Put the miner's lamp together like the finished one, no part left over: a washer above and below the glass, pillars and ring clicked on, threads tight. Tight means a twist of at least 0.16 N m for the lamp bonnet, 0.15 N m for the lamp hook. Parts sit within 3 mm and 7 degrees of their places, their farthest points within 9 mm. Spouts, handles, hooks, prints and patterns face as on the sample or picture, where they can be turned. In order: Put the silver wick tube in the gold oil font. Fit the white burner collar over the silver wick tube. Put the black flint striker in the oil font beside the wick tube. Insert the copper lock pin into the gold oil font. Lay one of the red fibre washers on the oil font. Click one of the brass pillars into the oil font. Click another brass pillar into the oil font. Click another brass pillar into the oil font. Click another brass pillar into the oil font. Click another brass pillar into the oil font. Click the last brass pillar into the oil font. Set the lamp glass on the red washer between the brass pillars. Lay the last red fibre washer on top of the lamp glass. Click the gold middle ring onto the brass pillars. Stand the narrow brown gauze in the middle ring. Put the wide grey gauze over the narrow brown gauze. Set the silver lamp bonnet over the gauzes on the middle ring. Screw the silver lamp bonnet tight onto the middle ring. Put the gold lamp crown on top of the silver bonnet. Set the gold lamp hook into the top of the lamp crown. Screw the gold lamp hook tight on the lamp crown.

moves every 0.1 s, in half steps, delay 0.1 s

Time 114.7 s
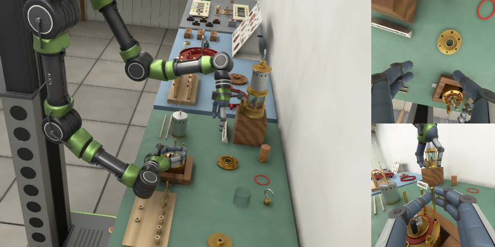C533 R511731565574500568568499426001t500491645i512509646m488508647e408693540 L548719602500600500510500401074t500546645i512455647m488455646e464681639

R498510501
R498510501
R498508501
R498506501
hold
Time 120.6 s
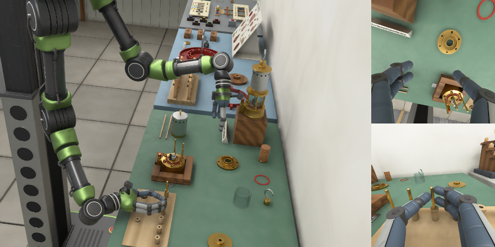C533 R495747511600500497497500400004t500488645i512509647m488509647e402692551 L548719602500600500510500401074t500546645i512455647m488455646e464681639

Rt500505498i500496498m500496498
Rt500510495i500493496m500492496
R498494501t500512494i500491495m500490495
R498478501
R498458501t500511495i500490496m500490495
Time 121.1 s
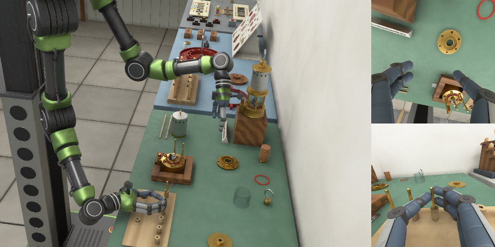C533 R495746511600500497497500400001t500490645i512508646m488508647e402692551 L548719602500600500510500401074t500546645i512455647m488455646e464681639

R499434503500498500500
R500418506500496500500m500490496
R519418531499490498500
R541428559499486498500
R564450586499484498500
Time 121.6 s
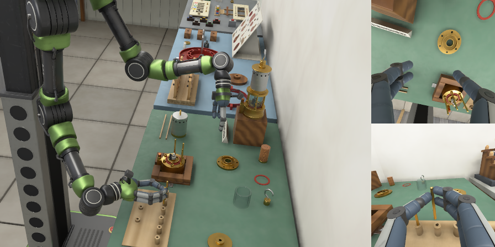C533 R497732514600500501501500400001t500490645i512508646m488508646e396691557 L548719602500600500510500401074t500546645i512455647m488455646e464681639

R574468601499484498500
R571480614502482499500
R560484620502482499500
R535484626500480500500
R508484631499480498500
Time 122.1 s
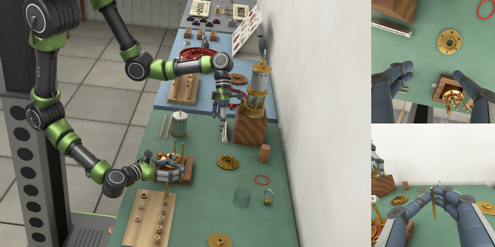C533 R512726537599500513513500401001t500490645i512508646m488508646e390691550 L548719602500600500510500401074t500546645i512455647m488455646e464681639

R474484630499480498500
R448484625500480500500
R428486619500482500500
R419490609500482500500
R424506594500482500500
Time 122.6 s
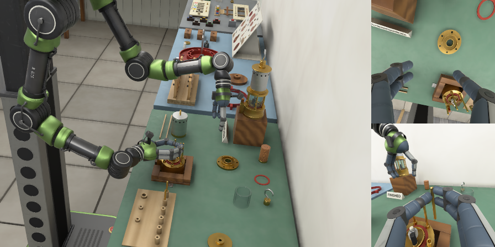C533 R506723561597500525525500403001t500490645i512508646m488508646e379688546 L548719602500600500510500401074t500546645i512455647m488455646e464681639

R439524573499484498500
R463538546499488498500
R481542523500492500500
R494530507
hold
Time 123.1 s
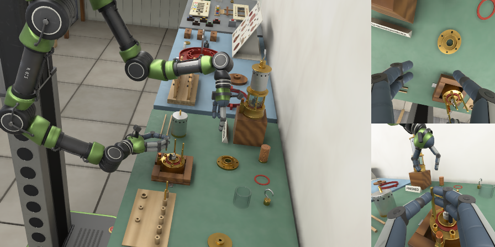C533 R495728576594500535535499406001t500490645i512508646m488508646e373686539 L548719602500600500510500401074t500546645i512455647m488455646e464681639

R498504501500498500500
hold
hold
hold
R499502498
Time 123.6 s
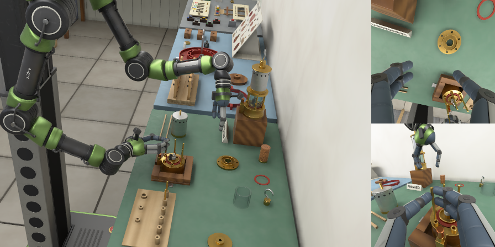C533 R495730576593500536536500407001t500490645i512508646m488508646e374686540 L548719602500600500510500401074t500546645i512455647m488455646e464681639

R499506498502498499500
R497508499
R498510501
R498510501
R498510501
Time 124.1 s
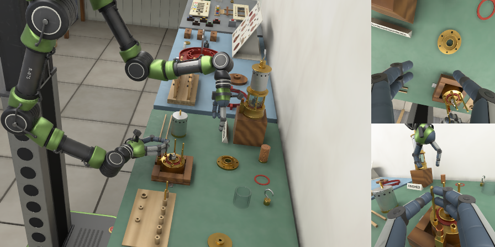C533 R495732576593499537537500407001t500490645i512508646m488508646e376687540 L548719602500600500510500401074t500546645i512455647m488455646e464681639

R498510501
R498510501
R498508501
R498506501
hold
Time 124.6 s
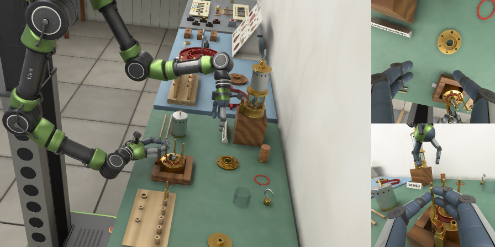C533 R495734576593499537537500407001t500490645i512508646m488508646e377687540 L548719602500600500510500401074t500546645i512455647m488455646e464681639

R497502499
hold
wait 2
R498500501t500513494i500489495m500487494
R498502501t500518491i500485493m500484492
R498506501i500484493m500483492
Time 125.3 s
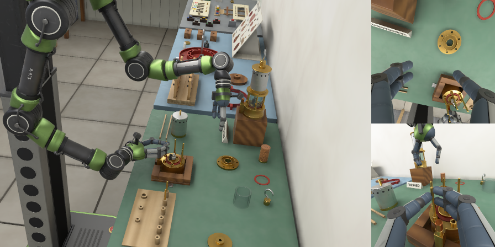C533 R495734576593499537537500407000t500490644i512508646m488508646e377687540 L548719602500600500510500401074t500546645i512455647m488455646e464681639

R498510501
R498512501t500518491
R498512501
R496512502501500502500
R496510502
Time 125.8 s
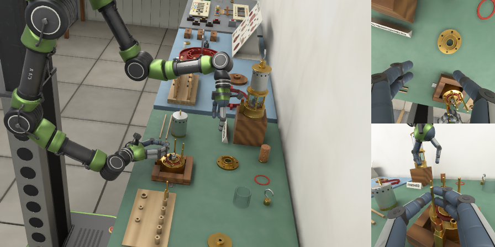C533 R495735576593498537537500407000t500490644i512507646m488507646e378688540 L547719602500600500510500401074t500546645i512455647m488455646e464681639

R496502502
R497496499
R498494501
hold
R496496502
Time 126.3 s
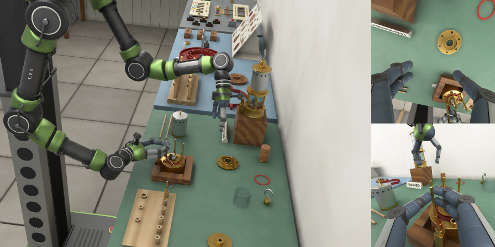C533 R495734576593500537537501407000t500490644i512507646m488507646e377688540 L548719602500600500510500401074t500546645i512455647m488455646e464681639

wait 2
R498494501t500514494i500488495m500487494
R498492501t500505498i500496498m500496498
Rt500499500i500501500m500501500
Rt500498500i500502500m500502500
Rt500497500i500503500m500503500
